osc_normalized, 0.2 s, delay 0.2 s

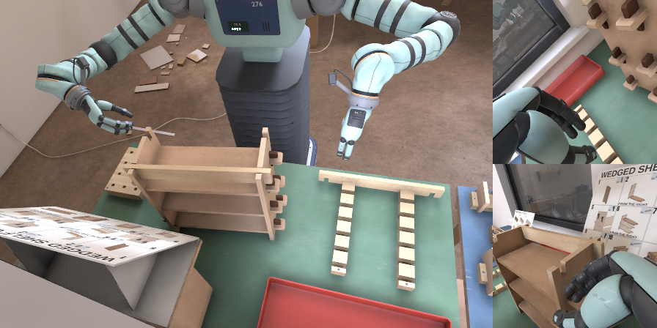R 527 -217 1129, -33 71 -62, 90 43 0, 20, tips 13 23 104, 18 55 105, 3 56 105. L 480 316 1034, -4 -11 -99, -100 6 4, 20, tips 13 -23 104, 18 -55 106, 3 -55 105. Base. Camera 991 298 1692, -53 -26 -81, -23 96 -15

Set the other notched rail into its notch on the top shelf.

[0.000, 0.000, 0.000, 0.000, 0.000, 0.000, 0.50, 0.000, 0.000, 0.000, 0.000, 0.000, 0.000, 0.000, 0.000, 0.000, -0.145, 0.127, -0.257, 0.065, -0.035, 0.013, 0.50, 0.000, 0.000, 0.000, 0.000, 0.000, 0.000, 0.000, 0.000, 0.000, 0.000, 0.000, 0.000]
